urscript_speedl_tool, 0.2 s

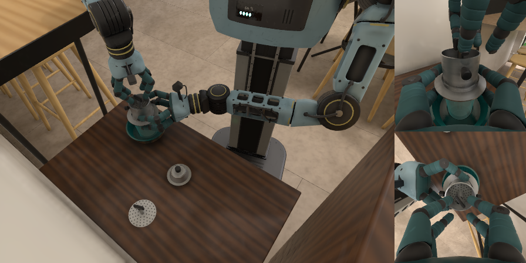R -191 495 508, 1 100 0, -93 1 -37, 24, tips 19 -20 131, 19 20 131, -19 20 131, -19 -21 131. L -181 560 492, -99 7 -13, -13 0 99, 52, tips 19 34 130, 19 -34 131, -19 -38 131, -19 38 131. Base. Camera 654, -4 80 60, 100 5 0

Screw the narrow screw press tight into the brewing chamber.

speedl(in_tool([0.000, 0.000, 0.000, 0.00, 0.00, -0.05]), a=5) # right
rq_move(216) # right
set_thumb([0.000, 0.007, 0.000]) # right
set_index([0.000, -0.012, 0.000]) # right
set_middle([0.000, -0.010, 0.000]) # right
set_ring([0.000, 0.012, 0.000]) # right
speedl(in_tool([0.000, 0.000, 0.000, 0.00, 0.00, 0.00]), a=5) # left
rq_move(169) # left
set_thumb([0.000, 0.000, 0.000]) # left
set_index([0.000, 0.000, 0.000]) # left
set_middle([0.000, 0.000, 0.000]) # left
set_ring([0.000, 0.000, 0.000]) # left
set_base([0.000, 0.000, 0.00])
